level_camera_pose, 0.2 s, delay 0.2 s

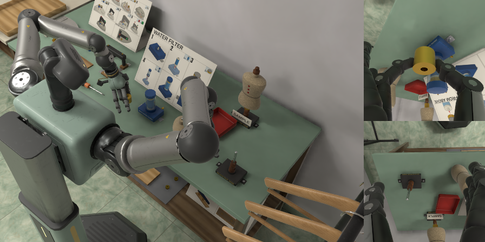R 106 1078 857, -1 100 0, -79 -1 61, 126, tips 0 -75 145, 23 74 147, 0 74 147, -23 74 147. L -207 1244 1255, 35 94 -3, 9 0 100, 25, tips 0 22 144, 23 -84 142, 0 -21 146, -23 -85 142. Base. Camera 1381, 3 74 67, 100 -4 0
R527770464499600500421499561126t500500500i500500500m500500500r500500500 L448811564535594497509500600025t500500500i500500500m500500500r500500500 B500500500

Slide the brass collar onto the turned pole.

R526769464499600500421499561126 L460787558534594495517499599011t500475488i500505502m500538479r500502501
